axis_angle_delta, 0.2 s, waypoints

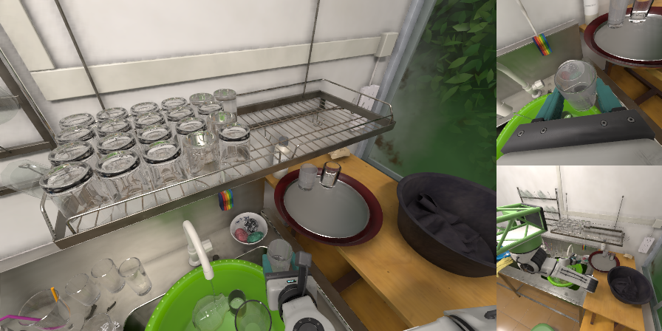R 769 27 503, 86 -15 -49, -17 -99 0, 60. Base. Head -15 38. Camera 526 172 1015, 76 -21 -62, -26 -97 0

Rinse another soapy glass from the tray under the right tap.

position: -1.0 4.2 -3.4; rotation: 0.00 0.03 1.00 2.0; gripper: 5.0
base: 0.0 0.0 0.0
